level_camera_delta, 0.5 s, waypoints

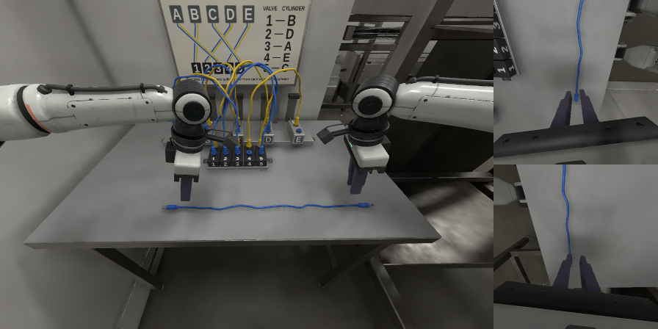R 305 363 301, 28 96 -2, 16 -3 99, 21. L -168 366 280, -28 96 -3, 19 3 -98, 21. Base. Head 0 43. Camera 437, 0 68 73, 100 0 0

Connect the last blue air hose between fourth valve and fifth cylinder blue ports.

R514516479495480482500 L477512493495521517500 B500500500
